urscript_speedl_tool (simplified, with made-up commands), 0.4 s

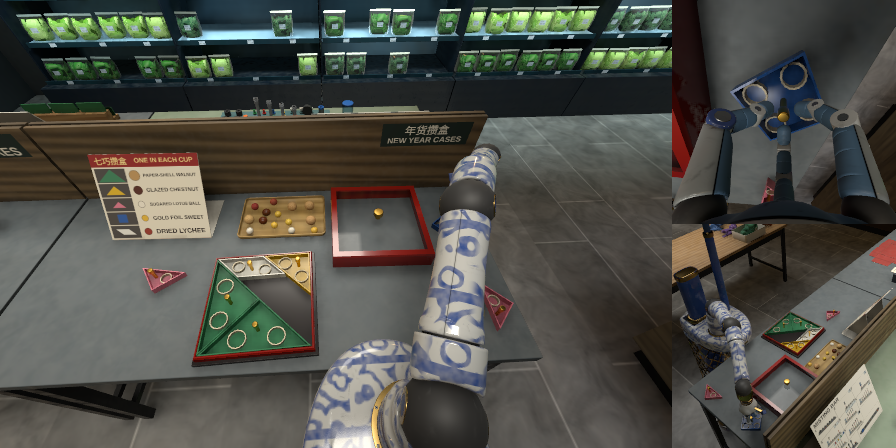R 404 703 627, 0 100 0, 97 0 -25, 28, tips 0 -22 147, 19 11 146, -19 11 146. Base. Camera 750, 0 76 65, 100 0 0

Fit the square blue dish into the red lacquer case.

speedl(in_tool([-0.001, -0.001, 0.001, 0.00, 0.00, 0.00]), a=5)
rq_move(209)
set_thumb([0.000, 0.005, 0.000])
set_index([-0.005, -0.004, 0.000])
set_middle([0.004, -0.002, 0.001])
set_base([0.000, 0.000, 0.000])
